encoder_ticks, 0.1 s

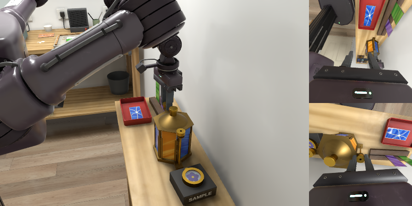R joints 117 10 -116 86 -71 28 -14, 511 -24 1004, 0 0 -100, 4 100 0, 23. L joints 126 61 -110 102 -76 51 36, 445 197 1124, -14 -59 -80, 97 -24 0, 45. Torso joints 724. Base. Camera 148 -655 1449, 38 76 -52, 89 -45 -1
3382,2160,724,3021,1243,2370,1892,23,3480,2746,794,3212,1180,2630,2453,45,724,0,0,2048

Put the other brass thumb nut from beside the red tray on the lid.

3379,2164,726,3022,1240,2367,2196,0,3479,2745,794,3213,1181,2629,2454,45,724,0,0,2048
